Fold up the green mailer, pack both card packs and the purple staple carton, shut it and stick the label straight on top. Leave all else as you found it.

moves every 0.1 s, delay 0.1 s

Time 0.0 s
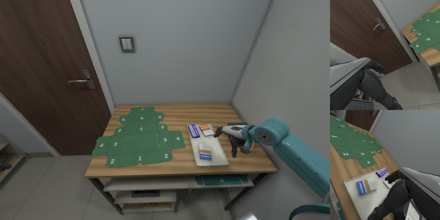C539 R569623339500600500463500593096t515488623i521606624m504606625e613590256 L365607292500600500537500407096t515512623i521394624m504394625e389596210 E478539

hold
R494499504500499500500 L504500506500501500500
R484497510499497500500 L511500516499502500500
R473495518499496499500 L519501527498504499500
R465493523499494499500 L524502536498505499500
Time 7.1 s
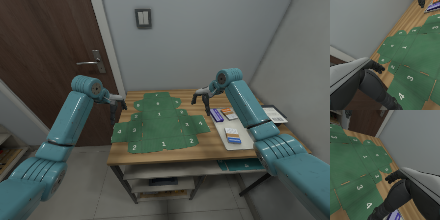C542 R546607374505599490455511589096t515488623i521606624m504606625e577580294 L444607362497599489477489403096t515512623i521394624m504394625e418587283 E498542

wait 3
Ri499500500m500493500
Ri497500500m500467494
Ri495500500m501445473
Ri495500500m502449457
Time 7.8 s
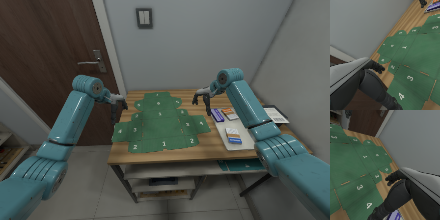C542 R546607374505599490455511589092t515488623i519606624m504584623e577580294 L444607362497599489477489403096t515512623i521394624m504394625e418587283 E498542

Rm502472461
Rm501491478
Rm501497491
Rm500499494
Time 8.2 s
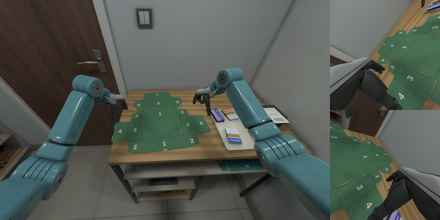C542 R546607374505599490455511589072t515488623i515605624m506544579e577580294 L444607362497599489477489403096t515512623i521394624m504394625e418587283 E498542

Rm500500496
hold
hold
hold
R500513501 L500514500
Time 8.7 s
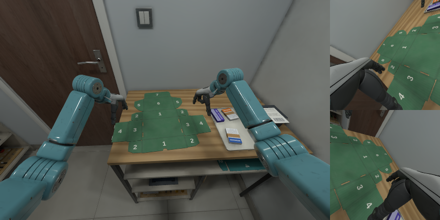C542 R546607374505599490455511589072t515488623i515605624m506543575e577580294 L444607362497599489477489403096t515512623i521394624m504394625e418587283 E498542

R501528503 L500528502
R501540509 L499539507
R501541515501500500500 L497541513501499500500
R501535515 L496535513
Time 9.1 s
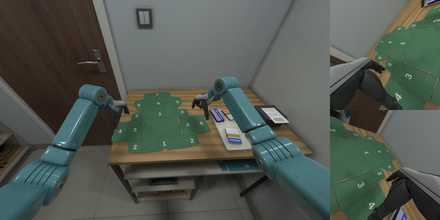C542 R547619377505599490455511589072t515488623i515605624m506543575e575582293 L444619364497599489477489403096t515512623i521394624m504394625e418590281 E498542

R501524511 L496525510
R501512506 L498513506
hold
L500500500
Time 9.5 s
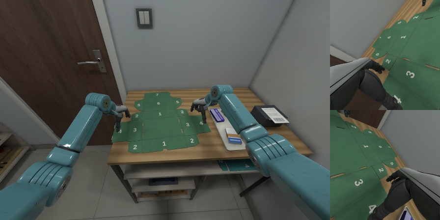C542 R547628381505599491455510589072t515488623i515605624m506543575e571581295 L442628368497599490478490403096t515512623i521394624m504394625e420591281 E498542

hold
hold
hold
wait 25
R498509501 L499509501
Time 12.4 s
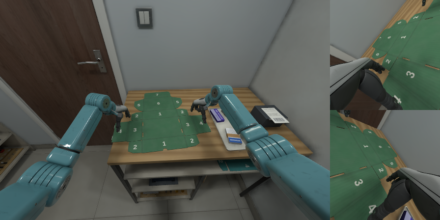C542 R547628381505599491455510589072t515488623i515605624m506543575e571581295 L442628368497599490478490403096t515512623i521394624m504394625e420591281 E498542

R496517500 L498516500
R494516496 L502516497
R493508492 L505508494500501500500
R496502489 L506503491
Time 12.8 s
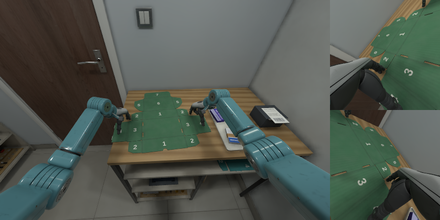C542 R545633380505599491455510589072t515488623i515605624m506543575e570582294 L443632368498600491478490403096t515512623i521394624m504393625e421592280 E498542

R500501486 L503503488499501500500
R501501480500501500500 L501503483499501500500
R501501474499502500500 L500503478499502500500
R502501470499502500500 L500503476m501503501
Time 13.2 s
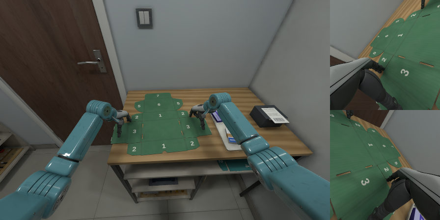C542 R545633373505600491456510589072t515488623i515606623m506543575e573588289 L444633362498600491476491403096t515512623i521394624m504391625e419595276 E498542

R502501470500502500500 L501502476498502500500m501504501
R502501471500502500500 L501502476498502500500
R502500471499502500500i501499501 L500503476498502500500
R502500471 L500503476498502500500m500504501
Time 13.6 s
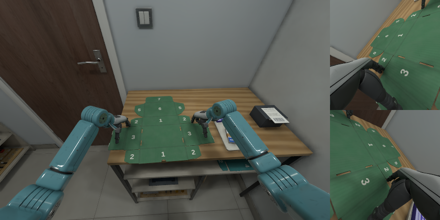C542 R546633360504600492459509591072t515488623i515607623m506543575e580596279 L444633353498600492474491404096t515512623i521393624m504393625e416600269 E498542

R502501471499502500500i501498501 L501503475498502501500i501501501
R501501471 L501503475498502501500
R501501471499502500500 L501503475498502500500
R501501471 L500503474498502500500
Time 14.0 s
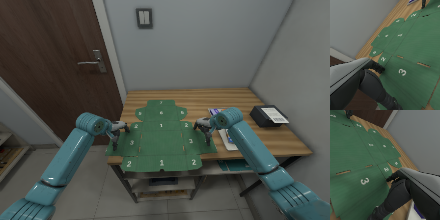C542 R546633348504600491461510592072t515488623i516606624m506543575e585601270 L445633344497600492471491405096t515512623i522395624m504393625e413603262 E498542

R501501472 L500503473
R501501477 L500503476
R501501483 L500503481i500499500
L500503489
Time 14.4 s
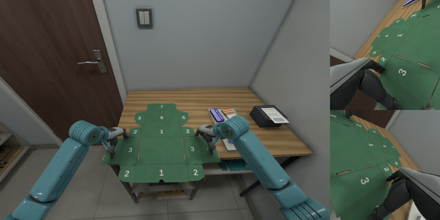C542 R547633338504600491462510592072t515488623i516606624m506543575e589604261 L445633334497600492470492405096t515512623i522395625m504394625e409605254 E498542

R500501497 Li499499500
hold
hold
hold
L497500504498501501500
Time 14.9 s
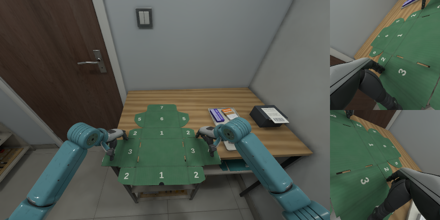C542 R547633336504599491462510592072t515488623i516606624m506543575e590604260 L445633332497600492470491405096t515512623i521395624m504393625e409606252 E498542

Ri500498501 L495497509498502501500
L494500512498502500500
L496503511499502500500i500498499m500499500
R500500500 L500504504m500498499
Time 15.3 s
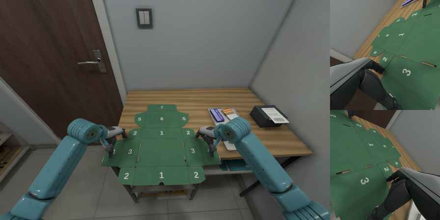C542 R547633336504599491462510592072t515488623i515606624m506543575e590604260 L443632336497599490468490406096t515512623i521396625m505397626e409604256 E498542

Ri500498500 L503505496m499496499
R499501500 L504505493m499495499
R499501500500501500500 L502504493m500496500
R498501500 L501504492499499500500i501496499m501497501
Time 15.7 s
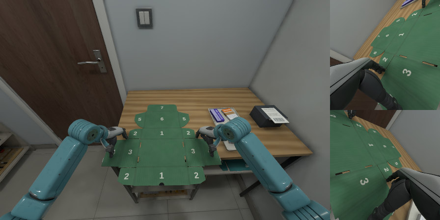C542 R547633336504599491462510592071t515488623i515604624m506543575e590604260 L444633335496600492467491406096t515512623i520397625m503393624e409605255 E498542

L501504491498498500500
R499501499i500501500 L501504491498498500500i501496499m502501501
R499501499500499500500i500499500 L501504493i501497499m502505501
Ri501497501 Lm502507501
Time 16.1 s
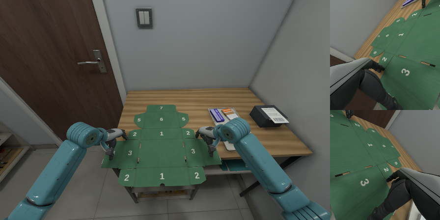C542 R546633336504600491463510592071t515488623i515605623m506543575e589604260 L444633333497600492470491405096t515512623i521393624m503387624e408606253 E498542

Ri501495501 L500503497m502508502
Ri501494502 Lm502508502
Ri502493502 Li500501500m501508502
Ri502493502 Lm501509502
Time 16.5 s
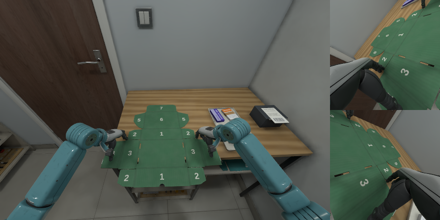C542 R546633336504600491462509592070t515488623i515602624m506543575e589604259 L444633332497600492470491405096t515512623i522392623m505390624e408606252 E498542

Ri502492502 Li500501501
Ri501492502 Lm500509502
Ri501492502
Lm500508502
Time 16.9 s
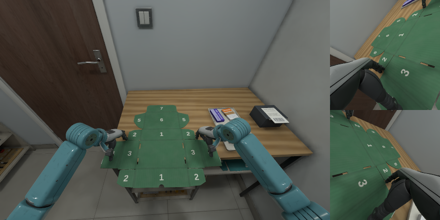C542 R546633336503600492462509592068t515488623i516598625m506543575e589604259 L444633332497600492470492405096t515512623i521394624m505393625e408606252 E498542

Ri500493502
Lm500507501
Li500499500m499507501
hold
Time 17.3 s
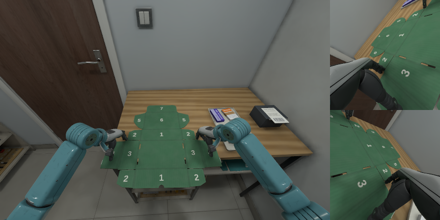C542 R546633336503600492462509592067t515488623i516596627m506543575e589604259 L444633332497600492469492405096t515512623i521394624m505395625e408606252 E498542

Ri500496500 Lm499506501
Ri500497500
Ri500498500 Lm500505501
Ri500498500 Lm500504501
hold
R501502500i500498500
Lm499503501
hold
Ri500497501
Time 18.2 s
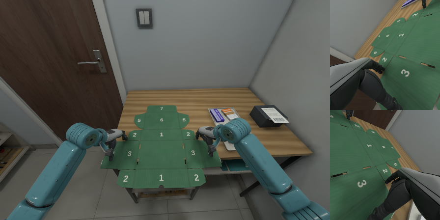C542 R546633336503600492462509592067t515488623i516596626m506543575e589604259 L444633332497600492469491405096t515512623i521394624m504395625e408606252 E498542

Lm499503501
Ri500496501 Lm500502501
hold
hold
hold
Lm499501501
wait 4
Lm499500500
hold
Ri500497501
hold
hold
Ri500498500
hold
Ri500499500 Lm500500501
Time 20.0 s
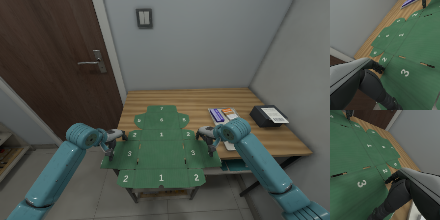C542 R546633336503600492462509592067t515488623i516596626m506543575e589604260 L444633332497600492469491405096t515512623i521394624m504394625e408606252 E498542

Ri500499500
Lm500499500
Ri500499500 Lm500499500
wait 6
Ri500498500 Li499501500m499499501
hold
hold
Ri500497501 Lm499498500
Ri500496501 Li501500500
hold
Ri500496501
hold
Ri500495501
hold
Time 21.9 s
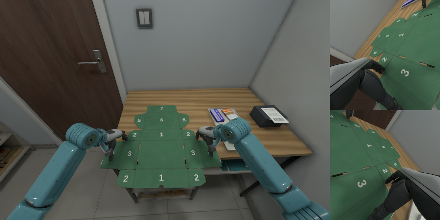C542 R546633336503600492462509592067t515488623i516596626m506543575e589604260 L444633332497600492469491405096t515512623i521394624m504394625e408606252 E498542

Ri500496501 Lm500498500
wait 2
Ri500497500 Lm499497500
Ri500498500
Li499500500
Li499501500
Li499502500
Li500503501e489493504
Le479486507
Li500503501e476483508
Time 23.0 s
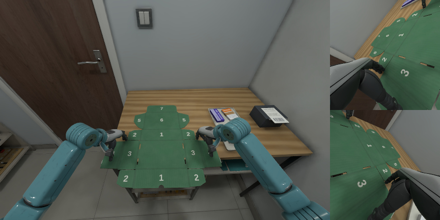C542 R546633336503600492462509592067t515488623i516596626m506543575e589604260 L444632332497600492469491405096t515512623i521396624m504394625e406605253 E498542

R500501500 L499503500i500504501e478482509
R499492500 L495496504497499499500i500506502e484485510
R496481499 L491489509496499497500i500508502e491488511
R482480497i500506499 L492486512495498491500i500503501m501500500
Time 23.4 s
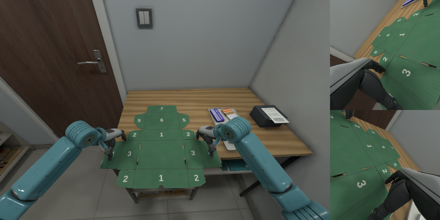C542 R545631336504600491462510592066t515488623i516594626m506543575e589604260 L443631333498599490470490405096t515512623i521400626m503391625e398598255 E498542

R466489494501499500500i500510498 L494490512493497486500i501495499m501502500
R455497492502499501500i500510498 L496494511491497484500i501491498
R452501491502499501500 L497496510491496484500
R452502491502499501500i500502499 L498497509492496483500i500497499
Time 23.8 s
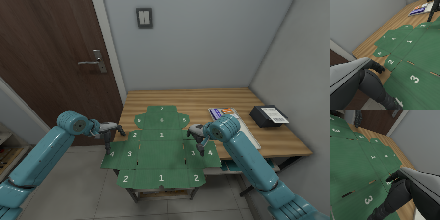C542 R531627333503600493461508592071t515488623i515605624m506543575e583605263 L441627337517596480471485405096t515512623i521396625m504393625e397595260 E498542

R452502491502498501500 L498498509492496483500
R452502491502498501500 L498498510492496483500
R452502490502499501500e479499510 L498498510492496483500
R452502490502499501500e487493517 L498498509492497484500
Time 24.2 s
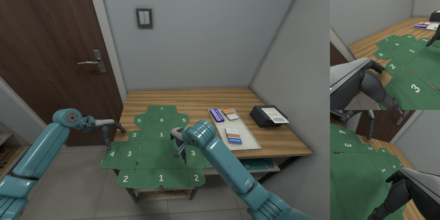C542 R511627330502600495459505591069t515488623i516601625m506543575e570608265 L442626341542586470472481406096t515512623i521394624m504393625e399595263 E498542

R453502491502499501500e483493515 L498499509492497484500
R452502491502499502500e473498507 L498499509492496483500
R453503491502499502500 L498500508491496484500
R463507492502499501500 L498499509491496484500
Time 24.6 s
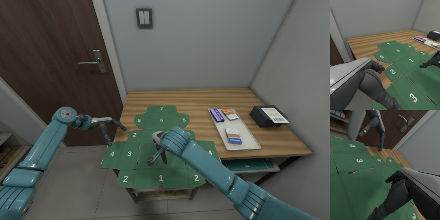C542 R491628326501600499458502591069t515488623i516601625m506543575e562606271 L441625344562569463472476407096t515512623i521394624m504393625e402594268 E498542

R475512495 L499499509492496484500
R488516498 L499500509492496484500
R496516499 L499500509492497484500
R500510500 L499502509492497484500
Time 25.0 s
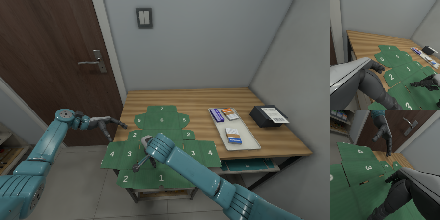C542 R481633324500600500457500590069t515488623i516601625m506543575e553606270 L442623348578547460470471409096t515512623i521394624m504393625e406591274 E498542

R501505500i500505498 L500505509492496484500
Ri500506498 L501510507494497489500
L502514505
R501504499501499500500i500507497 L502513501499500499500e510469525
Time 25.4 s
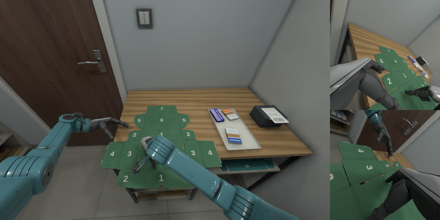C542 R481634324500600501457499590071t515487623i515603625m506543575e554607269 L442625351587528459468469410096t515512623i521394624m504393625e411584284 E498542

R501502498507499500500 L502508500e507477517
R501501496512500500500i501503499 Le503490506
R501501495515500500500t501502501
R502501495516500501500 L499500500
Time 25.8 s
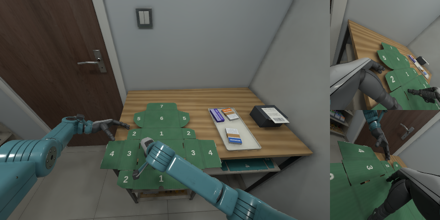C542 R481633324500599512457489590073t515487623i515606623m506543575e555608267 L443627351587527459468469411096t515512623i521394624m504393625e414575290 E498542

R502500496516500501500t501502501
R501501496514500501500 L502501501e500506496
R501502498509500500500i500499500 L511501502e500524485
L521501501e503533479
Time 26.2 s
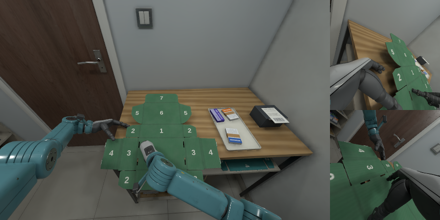C542 R481632323499595531457471586073t515488623i516609623m506543575e559610262 L444628351587527459468468411096t515512623i521394624m504393625e414576290 E498542

Ri500498501 L528501500
L530500501
Ri500498501 L530500501
Ri500497501 L530501501
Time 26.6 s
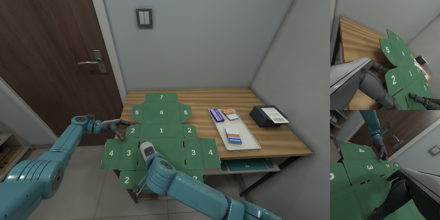C542 R481632323499595533457470585073t515487623i516608623m506543575e559611261 L455628352587527459468468411096t515512623i521394624m504393625e416588283 E498542

Rt501502501 L527501500
R501503501499500500500 L522500500501500500500
R501504503493500500500i500498501 L512500500507500503500
R502506505487500500500t502502501 L504500501514500506500
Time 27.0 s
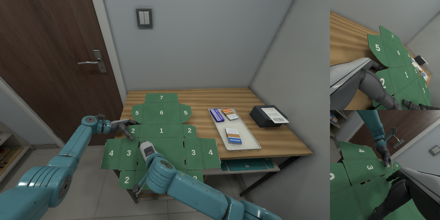C542 R481632323499595531457472586072t515488623i515606623m506543575e559611261 L465628352587528459468470410096t515512623i521394624m504393625e421593280 E498542

R501508506484500499500 L500501501517501507500
R501510505482501498500 L501500501516501507500
R501513505482501497500i500498501 L501500501511501504500
R501515504482500497500e490491515 L500497500
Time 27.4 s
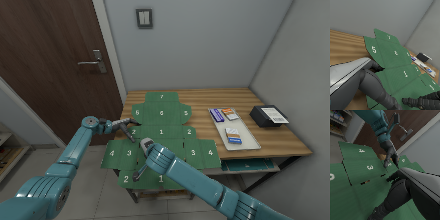C542 R481633324499599512457489590072t515488623i515606623m506543575e555608266 L466629352583543466469485406096t515512623i520394624m504393625e420597275 E498542

R502513502487500497500 L500491496
L500483492
Ri502497501 L499479489500504501500i502500500
L497479488501509501500
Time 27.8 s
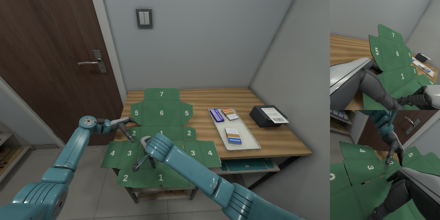C542 R481634325501600498457502590072t515488623i514607623m506543575e553606270 L466626350583545467469488406096t515512623i520394624m504393625e418599272 E498542

L496482488501513502500
Ri503496502 L496487487502514503500i502499500
L495493488502514504500
L496496490503514504500i503499500
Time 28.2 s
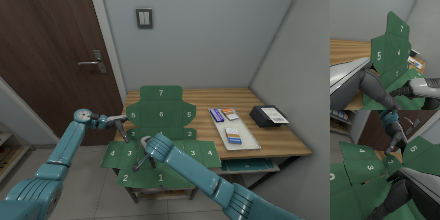C542 R481634325500600499457501590072t515488623i514607623m506543575e553606270 L463618344574549454454488412096t515512623i520394624m504393625e415597273 E498542

Ri503495502 L497499495502509503500
Rt501503501 L499501499501503501500
L502506505499495499500i501503501
L504510511498488497500
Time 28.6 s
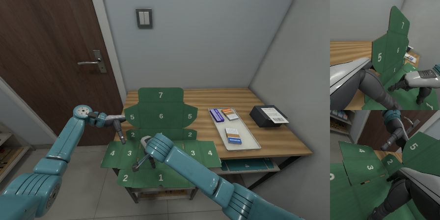C542 R481634325501600499457501590072t516487623i515606623m506543575e553606270 L462617342568553449446489417096t515512623i522392624m504393625e414594276 E498542

Ri503495502 L505513514498485496500
L505515515498485495500
L504519515498487497500
Ri503494502 L503523515499491498500i500498499
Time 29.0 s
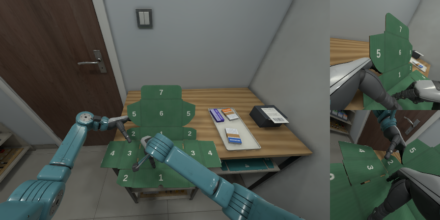C542 R481634325501600499457501590072t516488623i515607623m506543575e553606270 L465622348580547462463489408096t515512623i522397625m504393625e416598273 E498542

L501523513500495499500i500496499
R504512499 L500519511500497500500i499495498
R512510500t500503501 L500511506
R523508502i503493502 Li499496498
